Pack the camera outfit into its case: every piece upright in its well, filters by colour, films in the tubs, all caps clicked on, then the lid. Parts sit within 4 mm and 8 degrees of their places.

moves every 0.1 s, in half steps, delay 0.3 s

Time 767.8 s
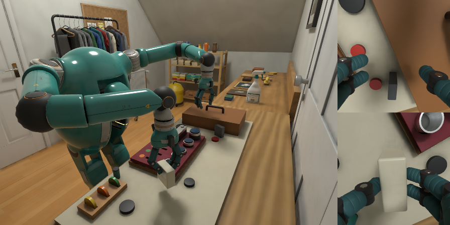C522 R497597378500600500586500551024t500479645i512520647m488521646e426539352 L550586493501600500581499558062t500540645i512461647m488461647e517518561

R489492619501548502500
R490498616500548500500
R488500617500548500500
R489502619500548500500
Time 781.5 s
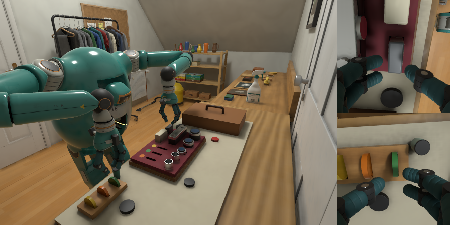C522 R451603380500600500549500587021t500481645i512519647m488519646e387534341 L502597471503600497413504549028t500523645i512478647m488478647e525530542

L583482582
L578492577503500501500
L572498570
L557500555
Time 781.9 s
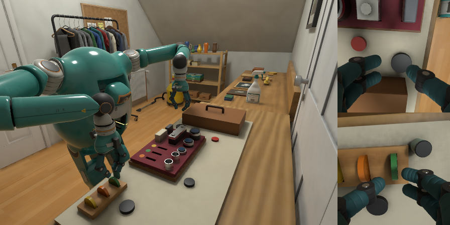C522 R451605380500600500549500587020t500481646i512517646m488518647e387536341 L518587486501600498413502549030t500524645i512477647m488477647e518520559

L538500538
L520500519
L506500506
hold
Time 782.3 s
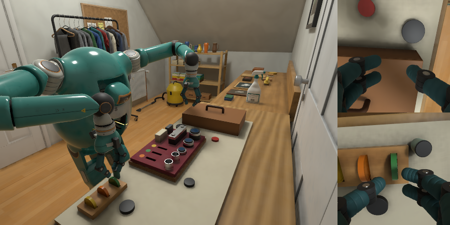C522 R451605380500600500549500587020t500481646i512518646m488518646e387536341 L532586501501600499413502549031t500524645i512477647m488477647e510517572

L500500500
R500504500 L500500500501500502500
R498522504
R497540506
R498542504
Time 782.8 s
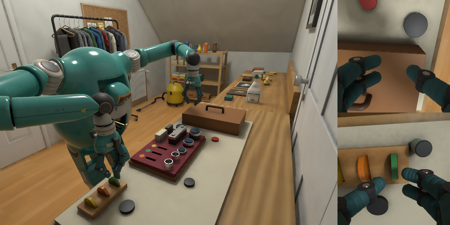C522 R451605380500600500549500587020t500481646i512518646m488518646e387536341 L533586502502600499413502549031t500524645i512477647m488477647e509517573

R498534501
R500520500
hold
hold
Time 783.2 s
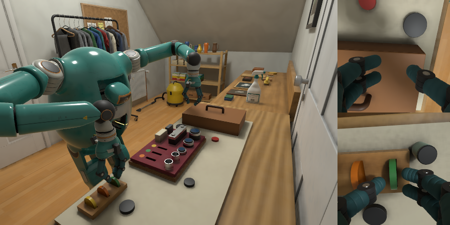C522 R451611381500600500549500587020t500481646i512518646m488518646e388540342 L533586502501600500413501549031t500524645i512477647m488477647e510517573

hold
R500500500t500506499i500496500m500495500
R500502500
Rt500506499i500495500
Rt500505500i500495500m500495500
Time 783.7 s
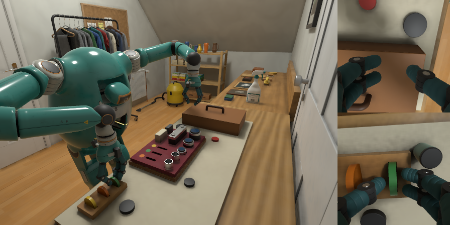C522 R451614381500600500549500587019t500481646i512518646m488518646e388541342 L533586502501600500413501549031t500524645i512477647m488477647e509517573

Rt500504500i500495500m500495500
Rt500504500i500495500m500495500
Rt500502499i500499499m500499499
R500496500t500506497i500496498m500497498
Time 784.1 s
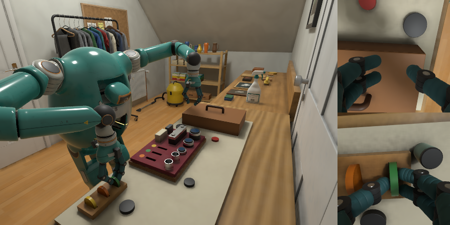C522 R451614381500600500549500587007t500488645i512512647m488512647e388541342 L533586502501600500413501549031t500524645i512477647m488477647e509517573

R500478500t500510495i500494497m500494497
R505456504t500510495i500492497m500492497
R526448529t500510496
R550452559m500492497
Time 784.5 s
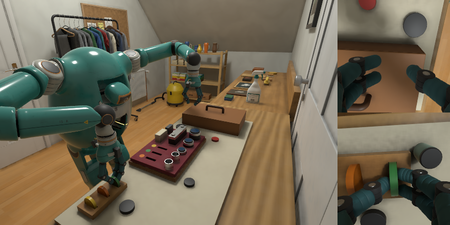C522 R451613381500600500549500587005t500489645i512511646m488512646e388541342 L533586502501600500413501549031t500524645i512477647m488477647e509517573

R570466580e612518519
R581480590e626522532
R584492595
R581498594
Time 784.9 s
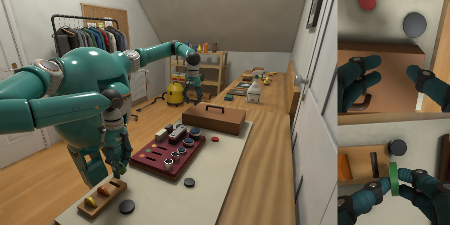C522 R458603390500600500549500587004t500490645i512511646m488511646e396540342 L533586502501600500413501549031t500524645i512477647m488477647e509517573

R575500588
R567502577
R549510557
R530516536
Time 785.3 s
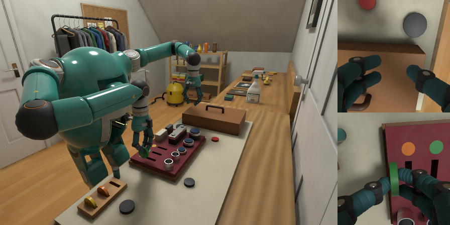C522 R476601410500600500548500587004t500490645i512511646m488511646e424545352 L533586502501600500413501549031t500524645i512477647m488477647e509517573

R514512517
hold
hold
R500500500
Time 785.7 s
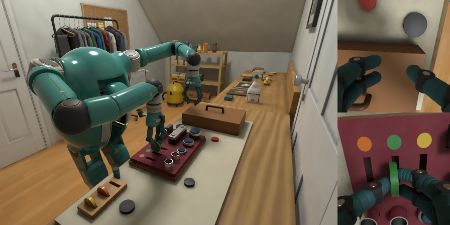C522 R486604421500600500549500587004t500490645i512511646m488511646e438548362 L533586502501600500413501549031t500524645i512477647m488477647e509517573

hold
R499506498505500497500
R498512497510500494500
R498514497
R499514498
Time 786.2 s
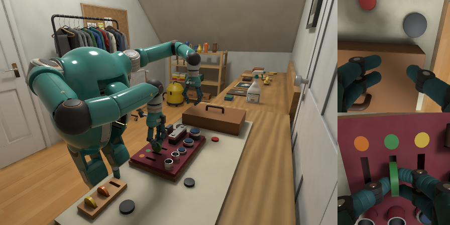C522 R486604422501600500548499587004t500490645i512511646m488511646e439548363 L533586502501600500413501549031t500524645i512477647m488477647e509517573

R498520501
R500526500
R500526500
R500520500
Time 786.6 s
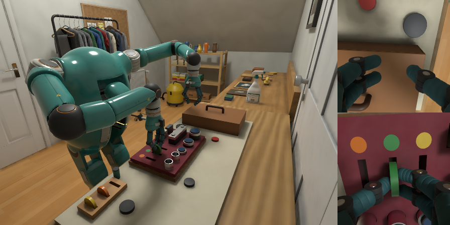C522 R486607421503600505548495587004t500490645i512511646m488511646e435551361 L533586502501600500413501549031t500524645i512477647m488477647e509517573

R500512500
hold
hold
R500502500t500507497i500494498m500494498
